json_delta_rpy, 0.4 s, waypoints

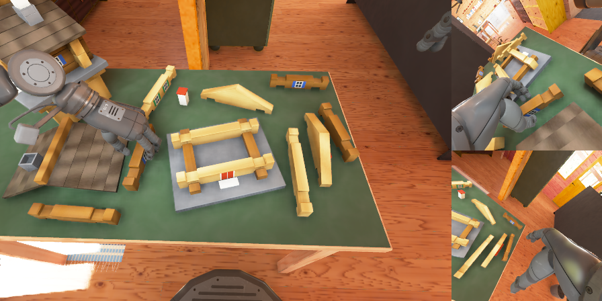R 386 -262 296, 0 0 -100, 100 0 0, 96, tips 15 -12 123, 24 105 124, 6 106 125, -10 40 67, -22 39 60. L 436 211 34, 0 0 -100, 4 100 0, 38, tips 15 -20 124, 24 -73 125, 6 -73 126, -10 -40 66, -22 -39 59. Base. Camera 160 2 460, 55 2 -83, 2 -100 0

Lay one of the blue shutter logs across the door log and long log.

{"right": {"position": {"x": 0.0, "y": -0.6, "z": 0.0}, "rotation": {"roll": 0.0, "pitch": -0.1, "yaw": 0.0}, "thumb": {"thumb_x": -0.1, "thumb_y": 0.3, "thumb_z": 0.1}, "index": {"index_x": -0.6, "index_y": 0.2, "index_z": -0.1}, "middle": {"middle_x": -0.1, "middle_y": 0.0, "middle_z": 0.0}, "ring": {"ring_x": 0.0, "ring_y": 0.1, "ring_z": -0.7}, "little": {"little_x": 0.1, "little_y": -0.2, "little_z": 0.1}}, "left": {"position": {"x": 0.0, "y": 0.0, "z": -12.0}, "rotation": {"roll": -0.5, "pitch": 0.4, "yaw": 0.1}, "grip": 0.24, "thumb": {"thumb_x": 0.2, "thumb_y": -13.7, "thumb_z": -1.9}, "index": {"index_x": -0.2, "index_y": 7.4, "index_z": -0.7}, "middle": {"middle_x": 0.0, "middle_y": 7.9, "middle_z": -1.9}, "ring": {"ring_x": 0.0, "ring_y": 0.0, "ring_z": -1.3}, "little": {"little_x": 0.3, "little_y": -0.1, "little_z": -0.4}}, "base": {"forward": 0.0, "left": 0.1, "turn_left": 0.0}}
